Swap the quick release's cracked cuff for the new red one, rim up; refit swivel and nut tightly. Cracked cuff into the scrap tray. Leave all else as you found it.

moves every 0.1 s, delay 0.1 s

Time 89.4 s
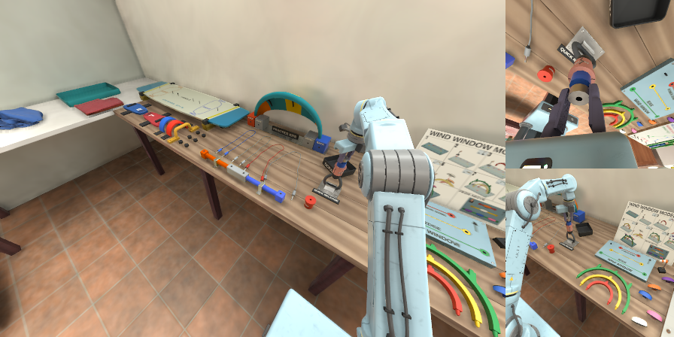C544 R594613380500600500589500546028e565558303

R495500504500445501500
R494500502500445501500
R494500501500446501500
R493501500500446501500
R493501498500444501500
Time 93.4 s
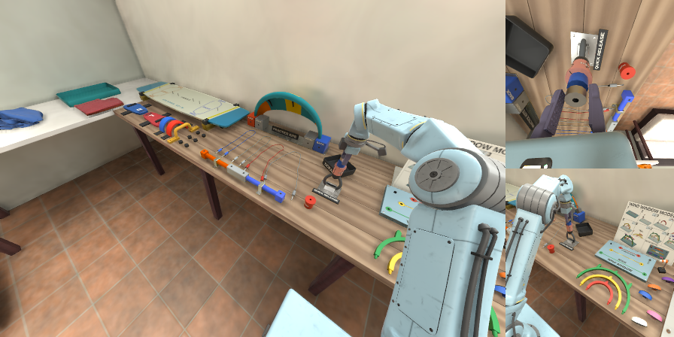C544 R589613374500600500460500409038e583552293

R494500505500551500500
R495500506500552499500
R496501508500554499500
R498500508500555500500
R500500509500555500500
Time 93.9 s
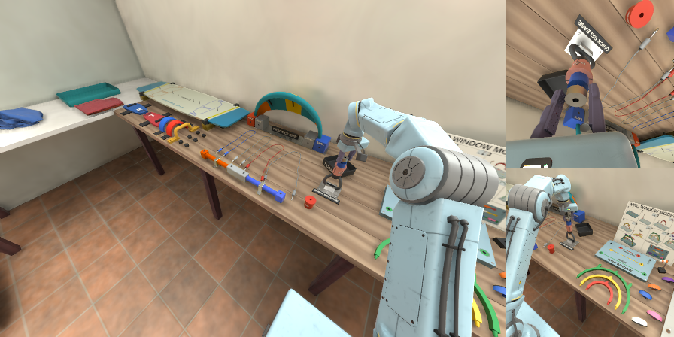C544 R587613377500600500404500474038e576553296

R502500509499555500500
R503500508499555500500
R505500507500554499500
R506500506500555499500
R508500505500555500500
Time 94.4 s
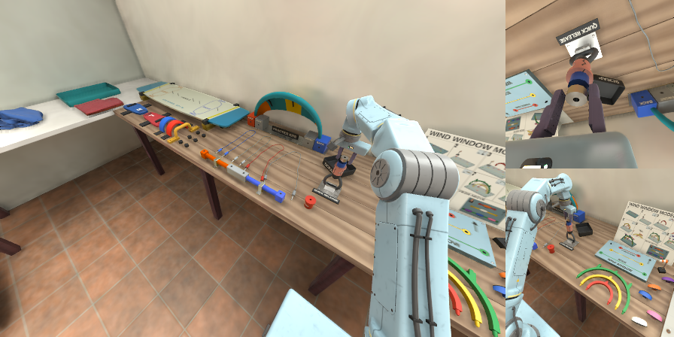C544 R588613382500600500437500577038e571557302

R508500503500555500500
R509500501500555500500
R508500499500555500500
R509500497499555500500
R508500495499555500500
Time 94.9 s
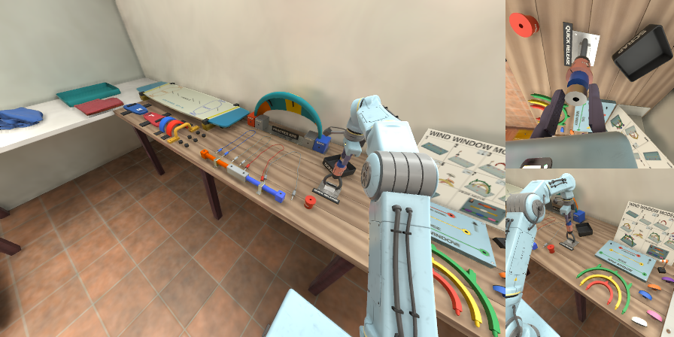C544 R593613382500600500536500593038e568560304

R506500494500555499500
R505500493500555499500
R504500492500554500500
R502500492500555500500
R500499491500555500500e489494497
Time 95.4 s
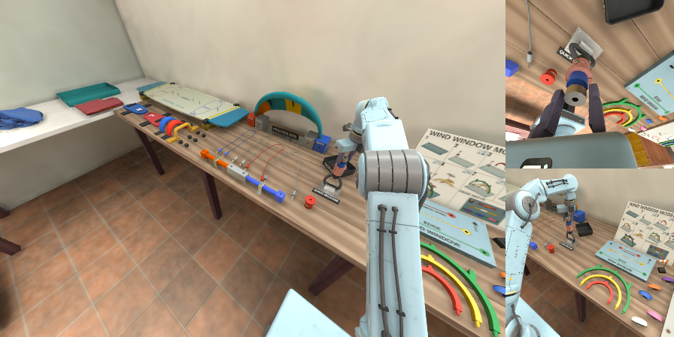C544 R595613379500600500597500526038e564559304

R498500492500555500500e487494497
R498500492500551499500e485496499
R495500495499541499500
R496500498500528500500
R498501500500514500500
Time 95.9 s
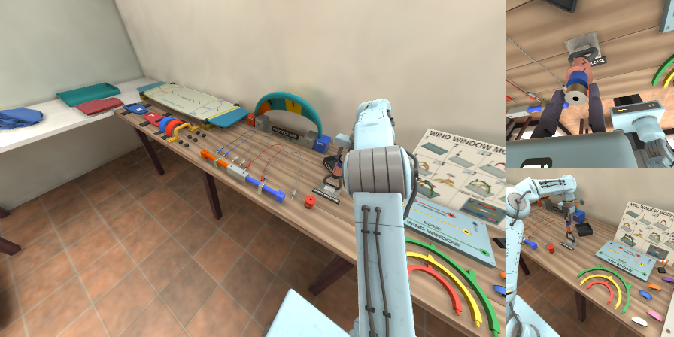C544 R594613375500600500574500432038e556557303

R499500500
hold
hold
R499500501500500500462
hold
R499500501
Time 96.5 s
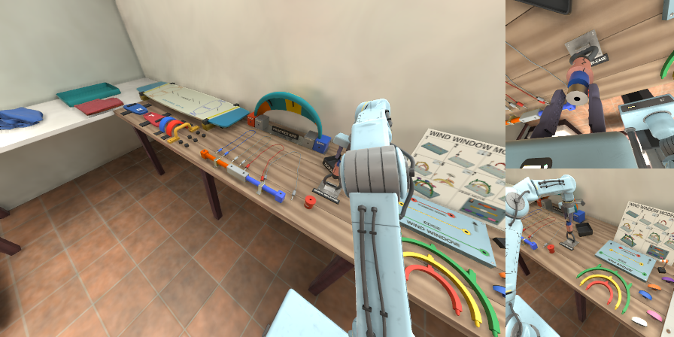C544 R593613375500600500568500427037e555558304

R500500500500498500500
R501500501500488500500
R502500502500476500500
R502500504500462500500
R502500505500450501500
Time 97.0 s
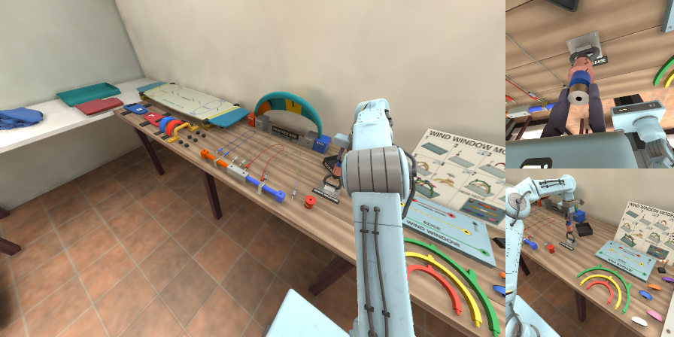C544 R594613376500600500581500441028e557558304

R501500506501445501500
R500500506501445501500
R498500506500445501500
R497500506500445501500
R496500505500445501500
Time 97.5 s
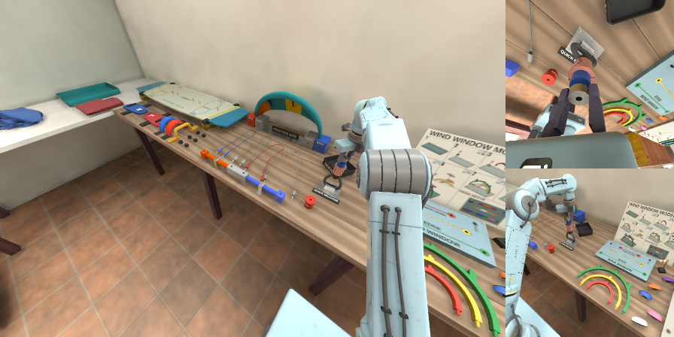C544 R594613379501600500593499536028e564558303

R495500504500445501500
R494500503500445501500
R493500501500445501500
R493500500499445501500
R493500498499445501500
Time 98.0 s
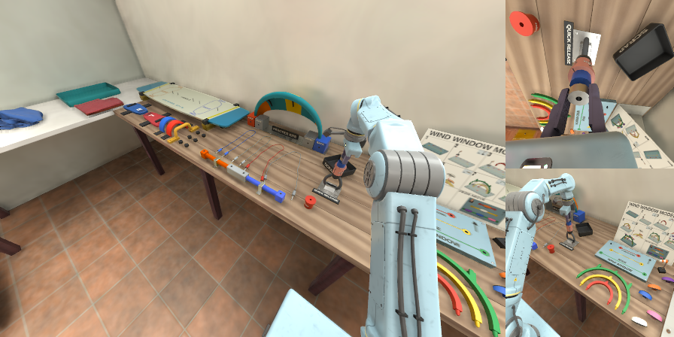C544 R592613382501600500515499599028e569558303

R494500497499446501500
R494500496499446501500
R495500495499445501500
R496500494500445501500
R498500493500445501500
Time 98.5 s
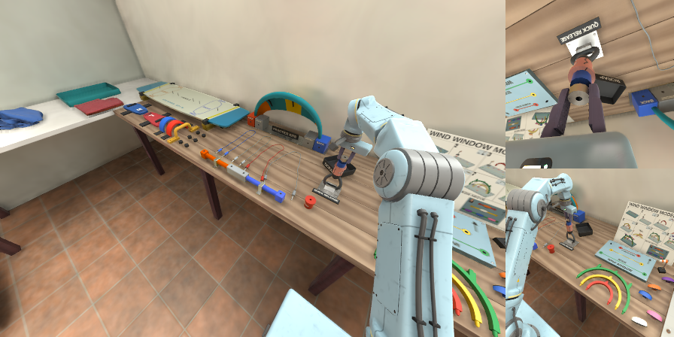C544 R589613381500600500422500563028e572556300

R499500493500446501500
R500500493500446501500
R501500493500447501500
R503500494500448501500
R504500494500448501500
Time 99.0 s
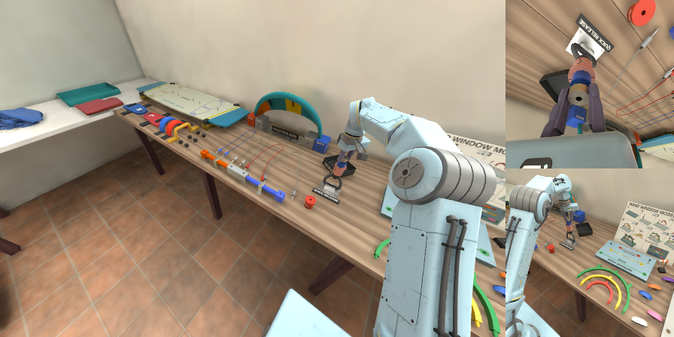C544 R588613377500600500406500465028e577553296

R505499495500449501500
R506499496499450500500
R506499498500450500500
R506499499500450501500
R506499500500450501500
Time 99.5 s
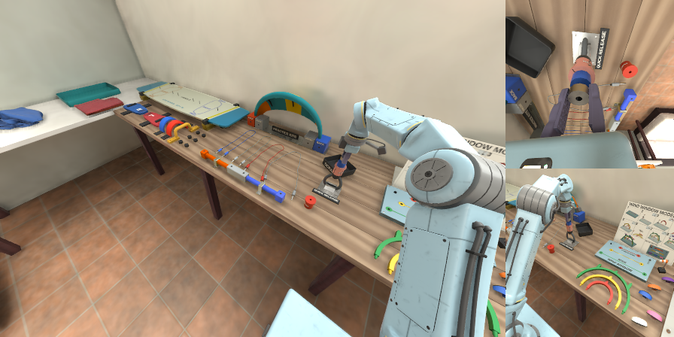C544 R591613375500600500476500403028e583553294

R506499501500450500500e518508499
R506499502500452500500e523512500
R505499502500462501500e516510501
R502499502500474500500e507506501
R501500501500486500500
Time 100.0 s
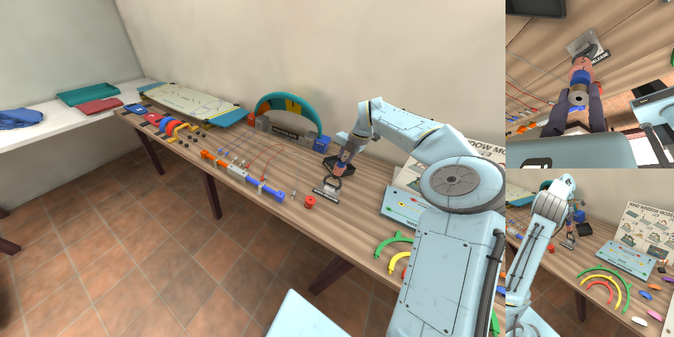C544 R593613375500600499554500416028e592558294

R500500501500496500500
R500500500
hold
R500498500
R500492500500501500500
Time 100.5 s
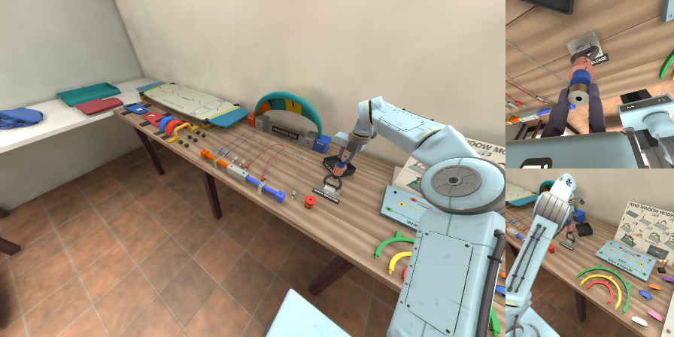C544 R594612376500600500569500427028e592558294

R504486499500503500500
R517484496500507500500
R531488492500509500500
R543500488500506500500
R546514487500502500500
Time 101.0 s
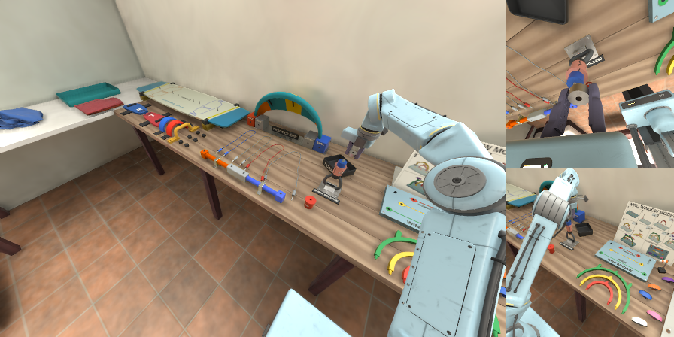C544 R601606374500600500562500421028e593557292

R541529489
R531540492
R521547495
R513551496
R507552498
